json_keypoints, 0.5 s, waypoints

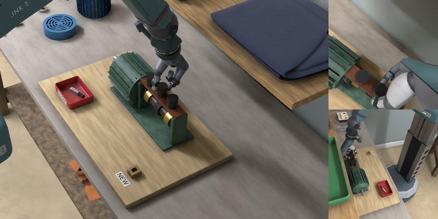R 656 1 1021, -33 19 -93, 89 -27 -37, 21, tips 14 22 124, 15 71 125, 7 44 64. Camera -200 -739 1979, 56 48 -68, 67 -74 3
{"arm": {"points": [695.3, -21.1, 1132.1, 637.7, 6.9, 1028.6, 673.8, -4.0, 1013.5], "thumb": [14.5, 21.6, 124.4], "index": [15.5, 70.6, 124.9], "middle": [6.7, 43.7, 64.1]}}

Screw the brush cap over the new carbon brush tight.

{"arm": {"points": [685.2, 42.3, 1131.5, 637.5, -3.6, 1029.2, 671.9, 13.8, 1013.8], "thumb": [14.3, 21.0, 124.4], "index": [15.5, 71.1, 124.9], "middle": [6.2, 43.5, 73.1]}}
